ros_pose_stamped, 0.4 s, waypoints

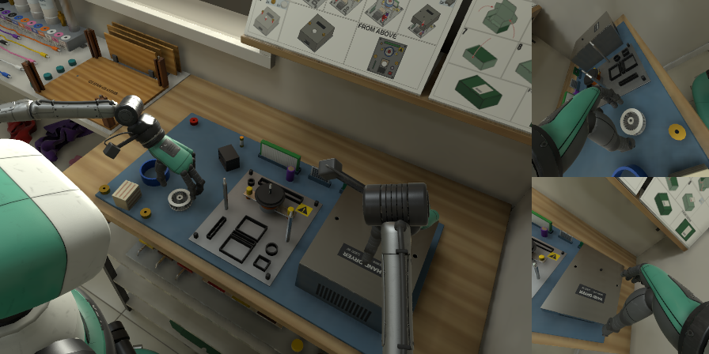R 581 -207 259, 0 -1 -100, 98 19 0, 96, tips 15 -12 123, 21 106 124, 4 106 125, -13 107 122, -28 104 102. L 422 248 60, -1 0 -100, -50 87 0, 72, tips 15 -3 125, 24 -90 126, 7 -90 126, -10 -40 66, -22 -39 60. Base. Camera 179 -357 811, 44 50 -75, 78 -62 4
right_pose: {position: {x: 0.5814, y: -0.2074, z: 0.2586}, orientation: {x: 0.637, y: 0.771, z: -0.003, w: 0.003}}
right_gripper: {position: 0.0960}
right_thumb: {thumb_x: 0.0150, thumb_y: -0.0121, thumb_z: 0.1231}
right_index: {index_x: 0.0211, index_y: 0.1057, index_z: 0.1242}
right_middle: {middle_x: 0.0040, middle_y: 0.1064, middle_z: 0.1253}
right_ring: {ring_x: -0.0125, ring_y: 0.1067, ring_z: 0.1216}
right_little: {little_x: -0.0281, little_y: 0.1044, little_z: 0.1022}
left_pose: {position: {x: 0.4221, y: 0.2483, z: 0.0604}, orientation: {x: 0.259, y: -0.966, z: 0.000, w: 0.006}}
left_gripper: {position: 0.0717}
left_thumb: {thumb_x: 0.0146, thumb_y: -0.0034, thumb_z: 0.1246}
left_index: {index_x: 0.0237, index_y: -0.0899, index_z: 0.1256}
left_middle: {middle_x: 0.0065, middle_y: -0.0902, middle_z: 0.1255}
left_ring: {ring_x: -0.0100, ring_y: -0.0399, ring_z: 0.0656}
left_little: {little_x: -0.0217, little_y: -0.0390, little_z: 0.0598}
base: {forward: 0.0000, left: 0.0000, turn_left: 0.000}

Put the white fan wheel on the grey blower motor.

right_pose: {position: {x: 0.5813, y: -0.2076, z: 0.2586}, orientation: {x: 0.637, y: 0.771, z: -0.003, w: 0.003}}
right_thumb: {thumb_x: 0.0149, thumb_y: -0.0120, thumb_z: 0.1231}
right_index: {index_x: 0.0211, index_y: 0.1056, index_z: 0.1243}
right_ring: {ring_x: -0.0126, ring_y: 0.1067, ring_z: 0.1216}
left_pose: {position: {x: 0.4184, y: 0.2454, z: 0.0308}, orientation: {x: 0.260, y: -0.966, z: 0.004, w: 0.005}}
left_gripper: {position: 0.0716}
left_thumb: {thumb_x: 0.0147, thumb_y: -0.0035, thumb_z: 0.1246}
left_index: {index_x: 0.0237, index_y: -0.0899, index_z: 0.1255}
left_middle: {middle_x: 0.0065, middle_y: -0.0901, middle_z: 0.1255}
left_little: {little_x: -0.0215, little_y: -0.0390, little_z: 0.0599}
